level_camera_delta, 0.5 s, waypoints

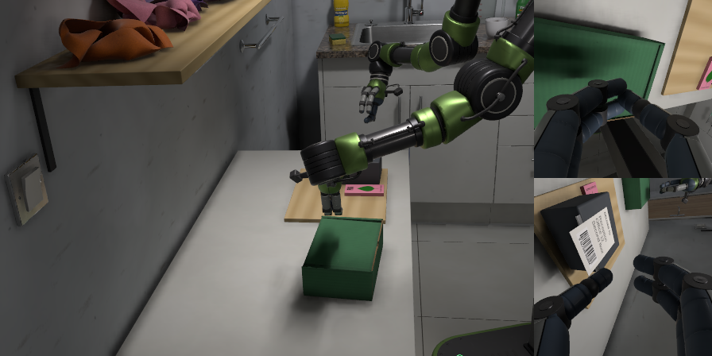R 258 653 1917, -39 34 -86, -14 -94 -31, 20, tips 0 -19 146, 12 19 147, -12 18 147. L 102 664 1324, 9 91 41, 14 -42 90, 0, tips 0 4 144, 12 -5 146, -12 -5 146. Base. Camera 822, -3 40 91, 100 8 0

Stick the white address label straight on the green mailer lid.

R502571499500500500501t500500500i500500500m500500500 L500500500500500500500t500498499i500500499m500501500 B500500500
